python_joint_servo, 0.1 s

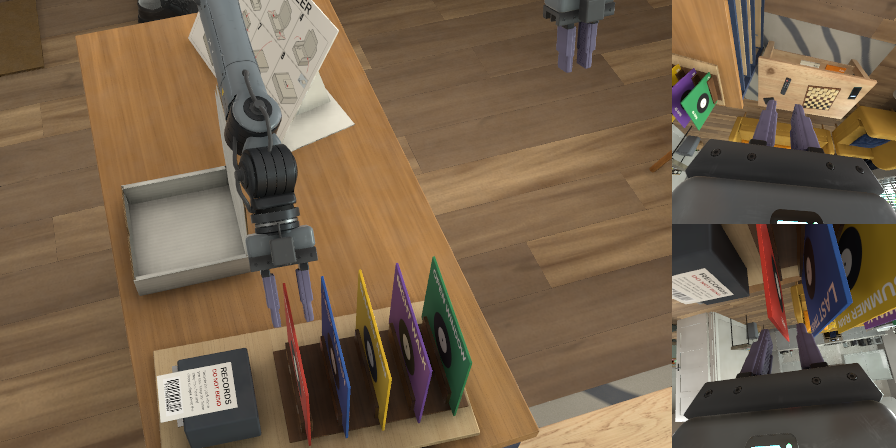R joints 16 10 -7 61 0 -27 15, 666 -316 210, 76 -7 -64, 10 100 0, 36. L joints -10 -3 3 121 -22 -92 18, 428 227 341, 34 0 -94, 0 100 0, 23. Torso joints 770. Base. Camera 1217 -434 1181, -57 19 -80, 31 95 1
right.servo_j([0.284, 0.173, -0.120, 1.057, -0.004, -0.467, 0.263])
right.gripper.move(0.036)
left.servo_j([-0.167, -0.047, 0.055, 2.118, -0.391, -1.603, 0.316])
left.gripper.move(0.023)
torso.move(0.770)
base.move(0.000, 0.000, 0.000)

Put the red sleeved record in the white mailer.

right.servo_j([0.317, 0.162, -0.127, 0.941, 0.006, -0.384, 0.257])
left.servo_j([-0.167, -0.048, 0.056, 2.118, -0.391, -1.603, 0.315])
